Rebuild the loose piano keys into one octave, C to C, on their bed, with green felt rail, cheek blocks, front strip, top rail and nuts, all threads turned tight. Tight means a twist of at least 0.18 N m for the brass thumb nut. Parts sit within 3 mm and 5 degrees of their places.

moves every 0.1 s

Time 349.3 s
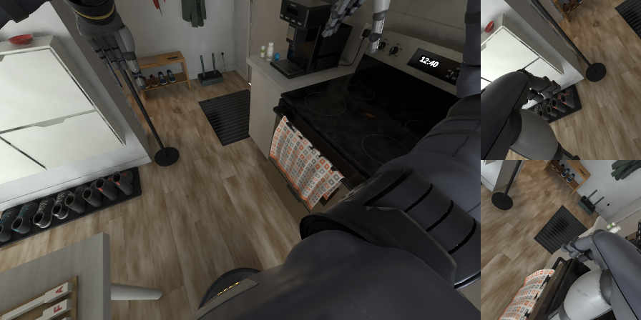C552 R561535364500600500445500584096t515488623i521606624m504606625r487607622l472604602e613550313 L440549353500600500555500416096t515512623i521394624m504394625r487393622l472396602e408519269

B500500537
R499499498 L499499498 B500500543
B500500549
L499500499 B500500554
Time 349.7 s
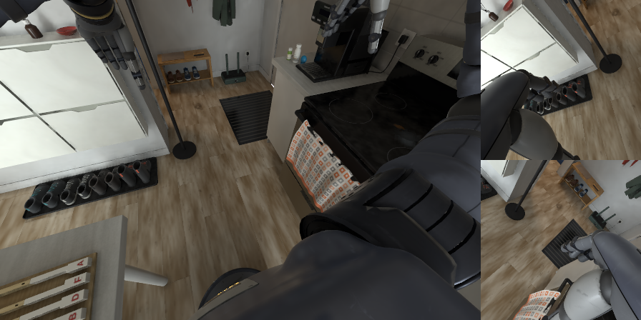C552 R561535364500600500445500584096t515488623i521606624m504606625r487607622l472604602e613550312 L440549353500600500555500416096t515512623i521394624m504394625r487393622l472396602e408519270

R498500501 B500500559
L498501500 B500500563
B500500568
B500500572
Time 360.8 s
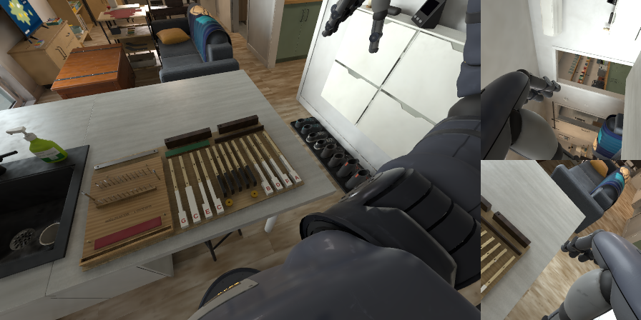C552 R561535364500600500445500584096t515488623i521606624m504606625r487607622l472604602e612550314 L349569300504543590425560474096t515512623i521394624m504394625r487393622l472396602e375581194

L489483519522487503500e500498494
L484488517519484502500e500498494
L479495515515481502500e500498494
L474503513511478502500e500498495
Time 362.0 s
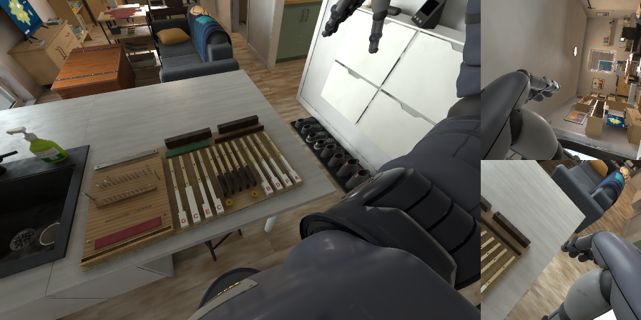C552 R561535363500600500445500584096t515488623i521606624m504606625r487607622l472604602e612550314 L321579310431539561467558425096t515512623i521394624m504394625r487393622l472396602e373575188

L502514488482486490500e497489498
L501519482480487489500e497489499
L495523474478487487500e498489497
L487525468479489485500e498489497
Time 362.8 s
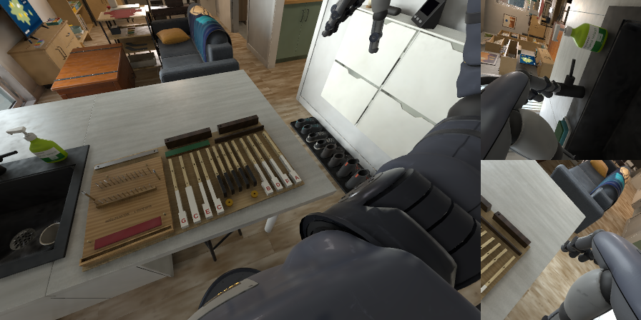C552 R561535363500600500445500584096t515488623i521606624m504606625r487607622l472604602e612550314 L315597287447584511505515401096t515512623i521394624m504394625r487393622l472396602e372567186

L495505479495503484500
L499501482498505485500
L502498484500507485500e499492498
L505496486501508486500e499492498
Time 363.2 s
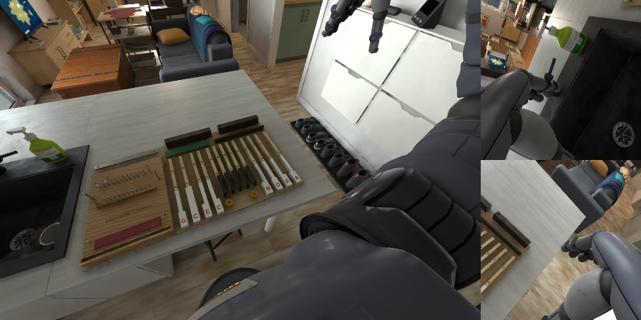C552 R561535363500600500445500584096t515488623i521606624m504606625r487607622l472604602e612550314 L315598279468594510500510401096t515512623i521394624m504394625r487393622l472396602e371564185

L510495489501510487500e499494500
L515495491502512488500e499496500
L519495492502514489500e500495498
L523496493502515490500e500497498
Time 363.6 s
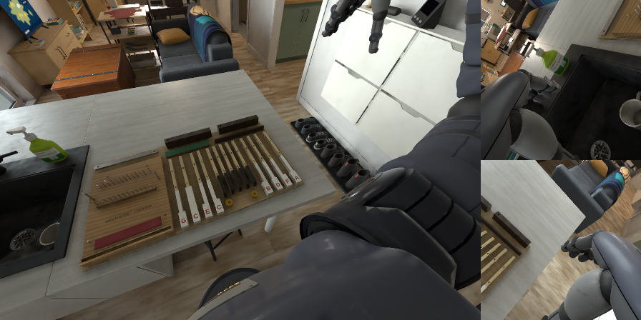C552 R561535363500600500445500584096t515488623i521606624m504606625r487607622l472604602e612550314 L321596275487598516485514402096t515512623i521394624m504394625r487393622l472396602e371562184

L526496493502517491500e500498499
L526496493502517492500e500498499
L525495493502517493500e500496499
L524495494503516493500
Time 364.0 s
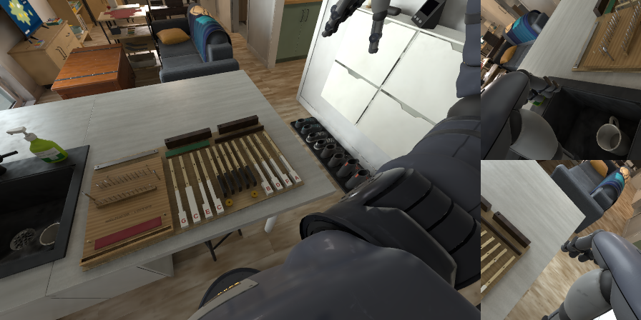C552 R561535364500600500445500584096t515488623i521606624m504606625r487607622l472604602e612551314 L333594272503598520463520409096t515512623i521394624m504394625r487393622l472396602e371561184

L521495494503514494500
L518496495503512495500
L515496495502510496500
L511497496502508497500e500496499
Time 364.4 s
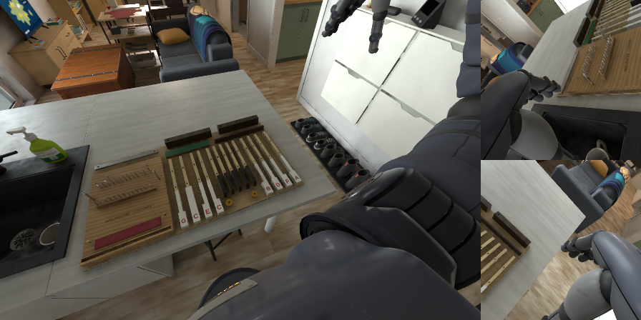C552 R561535364500600500445500584096t515488623i521606624m504606625r487607622l472604602e612550314 L341592270514596523449527418096t515512623i521394624m504394625r487393622l472396602e371561183

L508497497502506498500e500497499
L505498498501504498500e500500501
hold
L500500500
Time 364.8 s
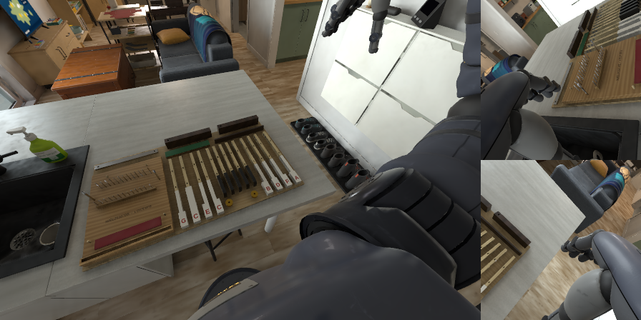C552 R561535364500600500445500584096t515488623i521606624m504606625r487607622l472604602e612550314 L344591269517595524444530422096t515512623i521394624m504394625r487393622l472396602e371560184

hold
hold
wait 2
Ri501500500m501500500r500484501l500495502
Ri502500500r500456492l502471507
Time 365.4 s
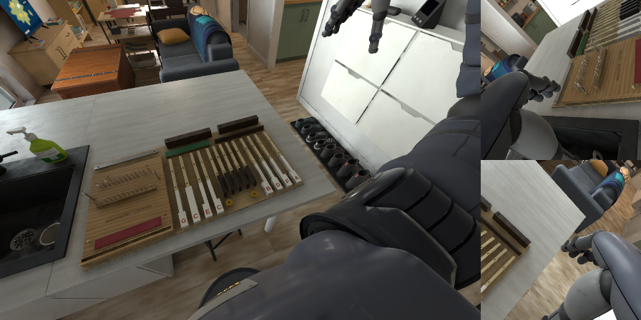C552 R561535363500600500445500584096t515488623i522605624m504606625r487596623l472600604e612551314 L344591269518596524444530422096t515512623i521394624m504394625r487393622l472396602e371560184

Ri502500500m502500500r502439465l506443491
Rr503454448l507443463
Rl504469455
Rl500493469
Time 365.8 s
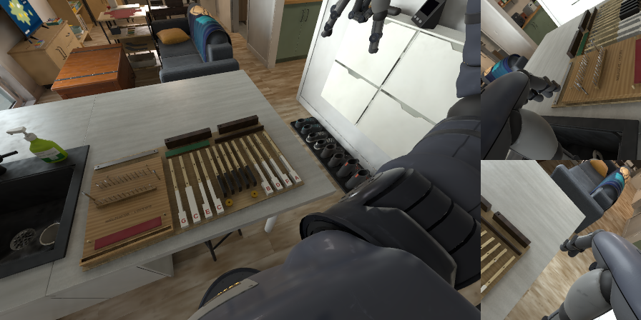C552 R561535363500600500445500584096t515488623i523606624m506606625r490540571l478538567e612551314 L344591269518596524444530422096t515512623i521394624m504394625r487393622l472396602e371560184

Rl500500490
Rt500502501i500496501m500498500r500501496l501500495
R498502501t500511501i500486501m500489500r500501496l501501497
R496505503t500511501i500486501m500488500
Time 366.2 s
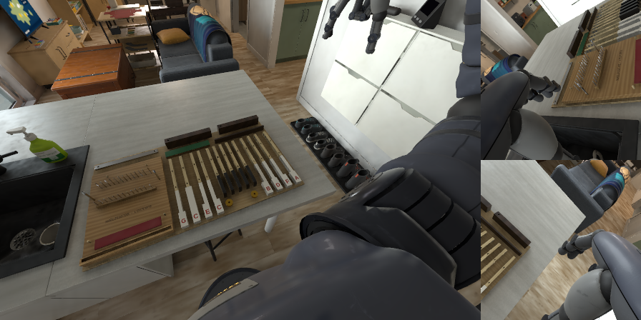C552 R561536364500600500445500584087t515495624i523595626m506599625r490540567l479539560e612551314 L344591269518596524444530422096t515512623i521394624m504394625r487393622l472396602e371560184

R493508506t500513500i501489500m500488500
R491510508500501500500t500512500i501489500m500488500
R488513510t500513500i500489500m500488500
R485517512t500514500i500489500m500488500
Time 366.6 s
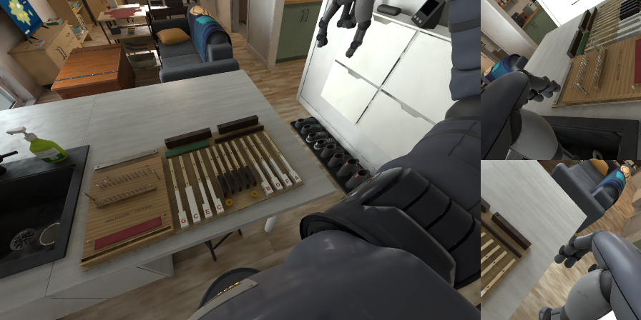C552 R556541368500600500446500584057t515510624i524581626m506584625r490540566l479539559e612551315 L344591269518596524444530422096t515512623i521394624m504394625r487393622l472396602e371560184

R482520515501501501500t500512500i500488500m500488500
R480523517501502501500t500510500i500488500m500488500
R478525518t500509500i500487500m500488500
R477525519500502500500t500509500i500488500m500488500
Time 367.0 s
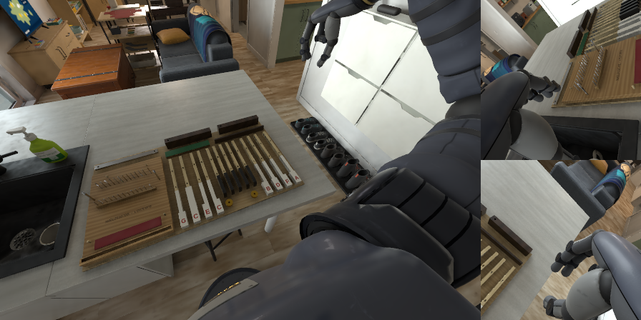C552 R548551375500600500448500585029t515523624i524566626m506568626r490540566l479539559e611550315 L344591269517596524444530422096t515512623i521394624m504394625r487393622l472396602e371560184

R477526518t500510500i500493500m500489500
R477528518501502501500t500509500i500496500m500494500
R478528517t500504500m500496500
R478528517501502501500t500503500
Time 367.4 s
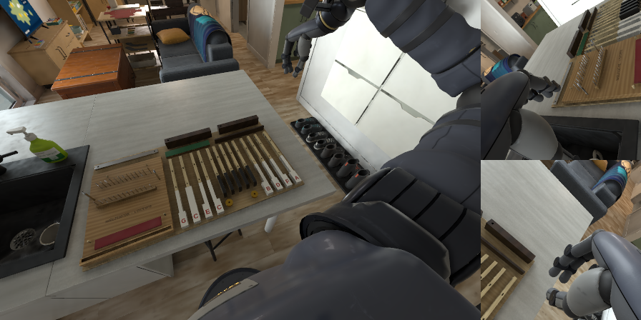C552 R538563383500600500450500586013t515532624i524560626m506560626r490540566l479539559e611543315 L344591269517596524444530422096t515512623i521394624m504394625r487393622l472396602e371560184

R478529516t500504499i499497499m500497499r500500499
R478530516501502500500t500502500i500500499m500500499r499500500
R478530515501502501500m500501500r499500500e487481510
R478530514501502501500i500501500r500500501
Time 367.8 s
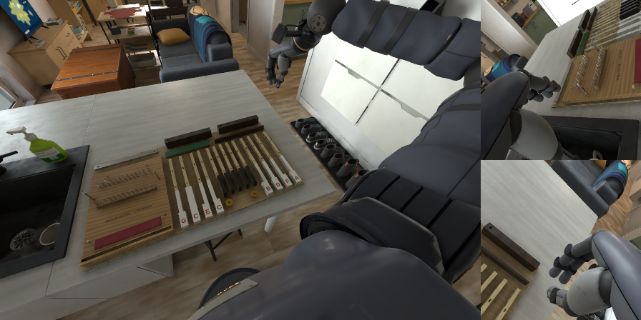C552 R529575389500600501452499588010t515534624i524559625m506559625r490540566l479539559e606532319 L344591269517596524444530422096t515512623i521394624m504394625r487393622l472396602e371560184

R479531513501502501500
R479531512501502501500
R480532511501502501500
R480533510501502501500r500500499
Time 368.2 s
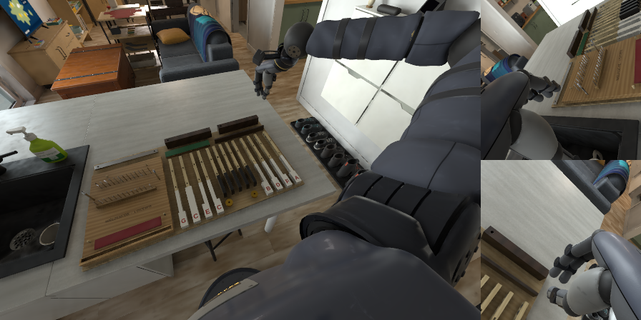C552 R520589394499600501454498589010t515534625i523559625m506560625r490540567l479539559e597525325 L344591269517596524444530422096t515512623i521394624m504394625r487393622l472396602e371560184

R480533509501502501500
R481534508501502500500
R482534507501502500500
R482534506501502501500
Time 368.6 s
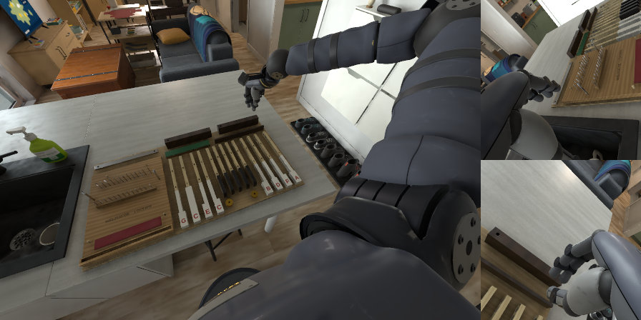C552 R512604398499600502457498590010t515534625i523559625m506560625r490540566l479539559e586523333 L344591269517596524444530422096t515512623i521394624m504394625r487393622l472396602e371560184

R483535504501502501500
R485536502501503501500
R486535501e476510514
R487533500500502500500e473506513
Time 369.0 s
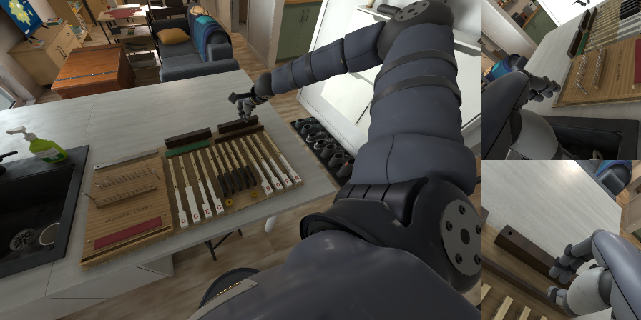C552 R505619398499600503460497592010t515534625i523559625m506560625r490540566l479539559e575527339 L344591269517596524444529422096t515512623i521394624m504394625r487393622l472396602e371560184

R489530500500502500500e474505511
R490527499e481510509
R493521499501501500500e486511507
R495515499e490508505
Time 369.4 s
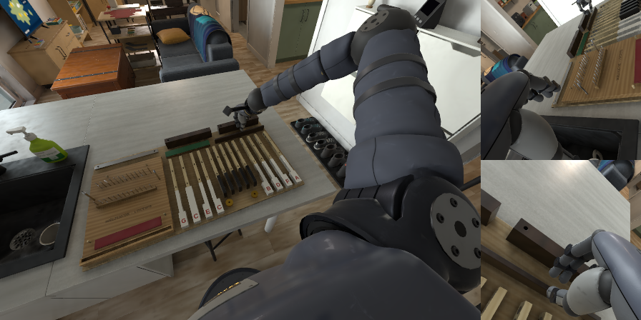C552 R501630398499600503462497592010t515534625i523559625m506560625r490540566l479539559e566530344 L344591269518596524444530422096t515512623i521394624m504394625r487393622l472396602e371560184

R497511500e490502503
R498508500e490499502
R499505499500501500500e493499501
Re498499500
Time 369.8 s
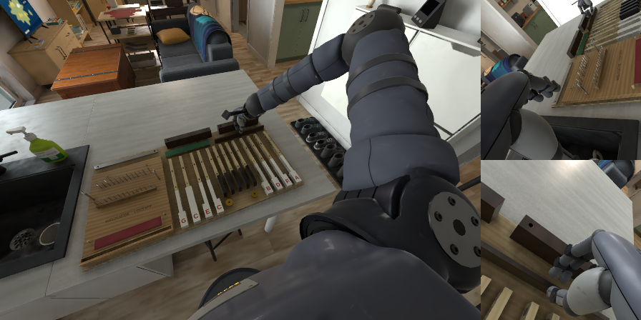C552 R501633398499600503462497593010t515534625i523559625m506560625r490540566l479539559e562531345 L344591269518596524444530422096t515512623i521394624m504394625r487393622l472396602e371560184

hold
hold
R501503501e495499501
R500506501e490496501
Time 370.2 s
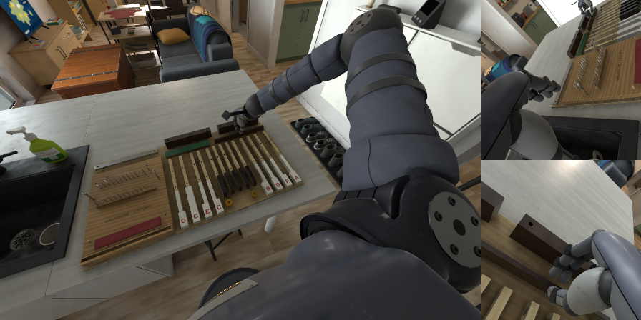C552 R501634398499600503462497593010t515534625i523559625m506560625r490540566l479539559e561531345 L344591269517596524444530422096t515512623i521394624m504394625r487393622l472396602e371560184

R499508501e486497502
R500508500e485498502
R501507500e487497501
R500504500e489498501
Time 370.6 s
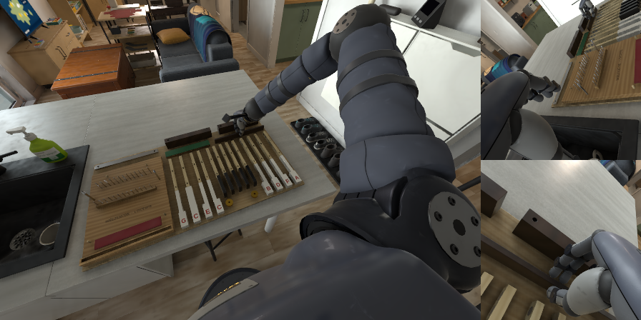C552 R501637398499600503462497593010t515534625i523559625m506560625r490540566l479539559e556529345 L344591269518596524444530422096t515512623i521394624m504394625r487393622l472396602e371560184

R500502500e494498500
Re498499500
hold
Rt500505500i500497500m500496500
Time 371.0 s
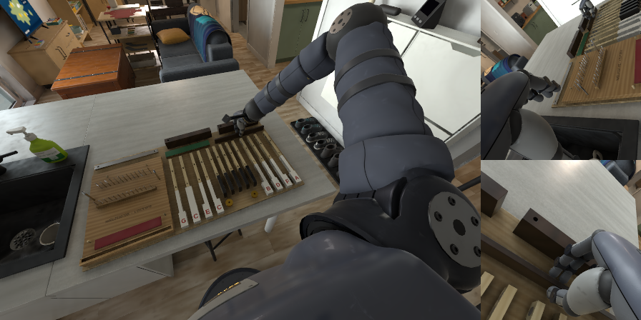C552 R501637398499600503462497593010t515534625i523559625m506559625r490540566l479539559e554529346 L344591269518596524444530422096t515512623i521394624m504394625r487393622l472396602e371560184

Ri500496500m500495500
Rt500505500i500496500m500495500
Rt500503499i500499500m500499499
Rt500508497i499498499m500497498r500500499l500500499
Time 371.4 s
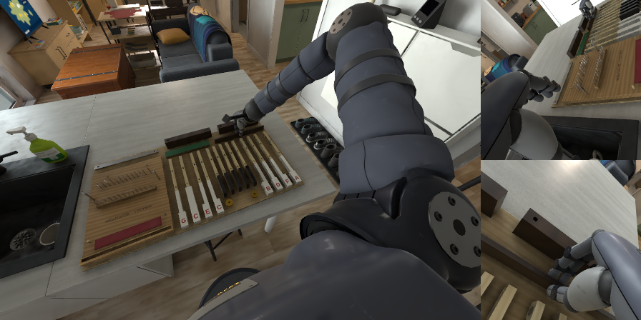C552 R501637398499600503462497593005t515537625i524557626m506557626r490540566l479539559e554529346 L344591269518596524444530422096t515512623i521394624m504394625r487393622l472396602e371560184

Rt501514495i499495498m500495497r500500497l500500497
Rt501516494i499493497m500493496
Rt501514495r500500497l501501497
Rt501514495m499492497r500500497
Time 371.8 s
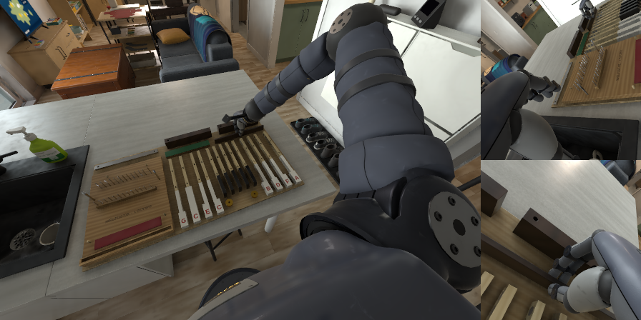C552 R501637398499600503462497593003t515538624i524556625m507557625r490540562l479540556e554529346 L344591269518596524444530422096t515512623i521394624m504394625r487393622l472396602e371560184

Rl501501498
Rr500500497l500500498
R500499500
R500496500r500501497l500500498
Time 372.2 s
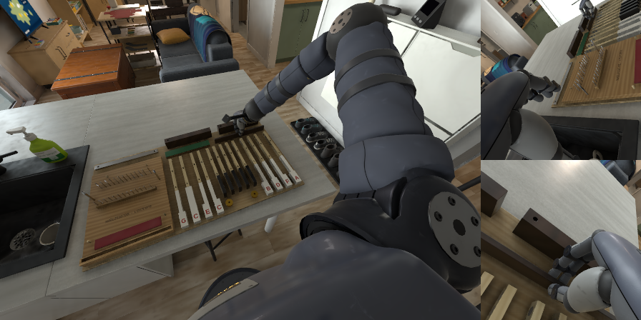C552 R501637398499600503463497593003t515538624i524556625m506556626r490540559l479540553e554529345 L344591269518596524444530422096t515512623i521394624m504394625r487393622l472396602e371560184

R500491499
R502485498
R505479496500499500500r500501499l500501499e515487494
R513478491e526486491
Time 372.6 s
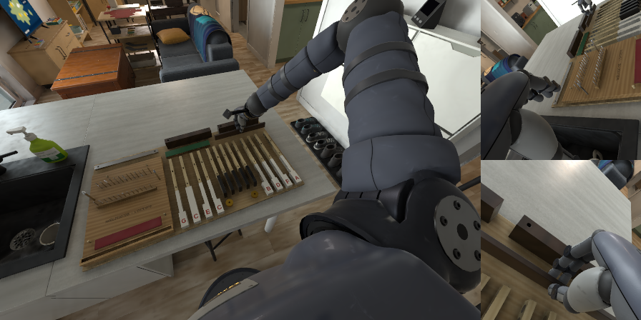C552 R502630397499600503462497592003t515538624i524556625m506556626r490541557l478541552e557525344 L344592269518596524444530422096t515512623i521394624m504394625r487393622l472396602e371560184

R522481484500498500500e530487489
R532488477500497500500t502514495r499501499l500501499e541490485
R539494471500496500500e550497482
R544497468500496500500e555501477
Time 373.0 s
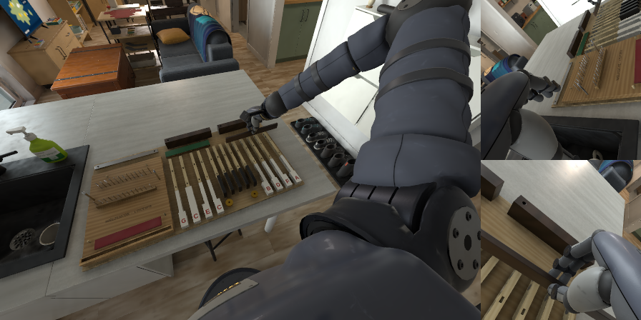C552 R516625387499600504458496590003t516538624i524556625m506556626r490542556l478542551e574521338 L344591269518595524444530422096t515512623i521394624m504394625r487393622l472396602e371560184

R545498467499496500500e554502472
R545499466499496500500e550502468
R544499466500495500500e543499466
R543499467500495499500
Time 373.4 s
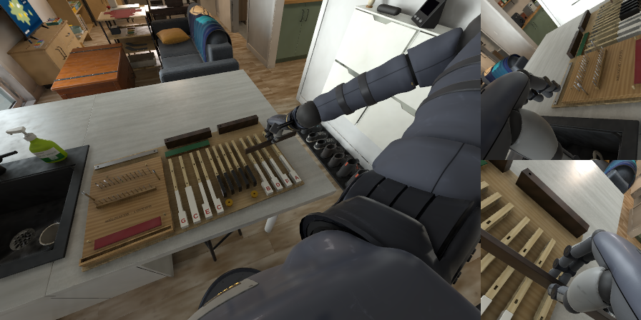C552 R535625372498600504452495587003t516538624i524556625m506556626r490542556l478542551e596522324 L344591269518595524444530422096t515512623i521394624m504394625r487393622l472396602e371560184

R543499468499496499500
R544499468499496499500
R544499468499496499500
R536499470
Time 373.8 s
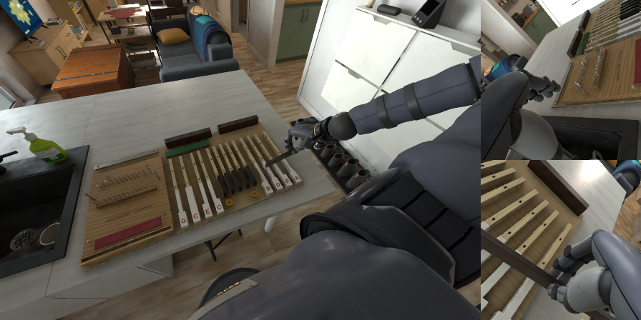C552 R552625358498600503447496584003t516538624i524556625m506556626r490542556l478542551e608518308 L344591269518595524444530422096t515512623i521394624m504394625r487393622l472396602e371560184

R524499474500498500500
R504499480
R485500486499500499500
R469500492499502499500
